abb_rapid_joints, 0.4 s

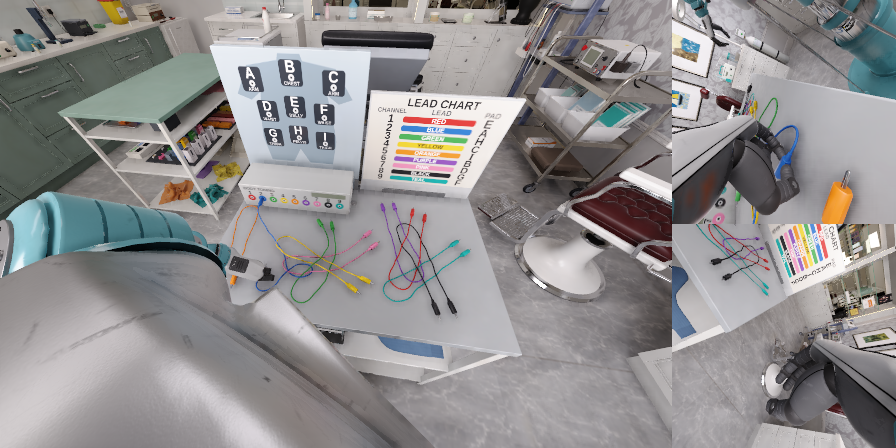R joints 99 83 -114 133 35 -50 29, 429 -339 179, 24 -34 -91, 82 57 0, 24, tips 15 27 124, 21 66 125, 4 66 125. L joints -45 19 40 114 84 -62 -111, 194 425 0, 37 19 -91, -46 89 0, 2, tips 18 -34 106, 19 -58 108, 6 -46 63. Torso joints 349. Base. Head 43 50. Camera 110 53 601, 47 44 -76, 68 -73 0
T_ROB_R: MoveAbsJ [99.3,82.8,-114.3,133.2,35.0,-49.7,29.2], vmax, fine, tool0;
T_ROB_R: g_MoveTo 24.0;
T_ROB_R: Set_thumb [15.2,27.2,124.0];
T_ROB_R: Set_index [21.0,66.2,125.2];
T_ROB_R: Set_middle [4.2,66.3,125.0];
T_ROB_L: MoveAbsJ [-45.3,18.5,40.1,114.3,83.6,-62.2,-111.1], vmax, fine, tool0;
T_ROB_L: g_MoveTo 2.2;
T_ROB_L: Set_thumb [17.9,-34.4,105.8];
T_ROB_L: Set_index [19.1,-57.7,107.6];
T_ROB_L: Set_middle [6.3,-45.6,62.5];
Set_torso [349.0];
Set_base [0.0,0.0,0.0];
Set_head [43.1,49.9];

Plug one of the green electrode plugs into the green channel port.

T_ROB_R: Set_thumb [15.2,26.8,124.1];
T_ROB_R: Set_index [21.0,66.5,125.2];
T_ROB_R: Set_middle [4.2,66.9,125.1];
T_ROB_L: MoveAbsJ [-45.0,18.6,39.8,113.9,83.3,-62.1,-111.2], vmax, fine, tool0;
T_ROB_L: g_MoveTo 0.0;
T_ROB_L: Set_thumb [17.9,-42.8,101.3];
T_ROB_L: Set_index [20.4,-49.0,102.5];
T_ROB_L: Set_middle [6.3,-45.5,62.8];
